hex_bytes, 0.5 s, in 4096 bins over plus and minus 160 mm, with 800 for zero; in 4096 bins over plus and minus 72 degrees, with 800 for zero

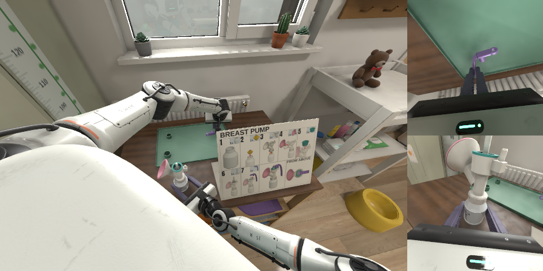R -104 599 298, -65 36 67, 72 0 70, 59. L 71 583 642, -2 87 50, -100 0 -4, 7. Base. Head 38 46. Camera 630, 0 72 70, 100 0 0

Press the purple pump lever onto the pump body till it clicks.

8008008008008008009E5A3896241E829A4D82FFFF800800800800800
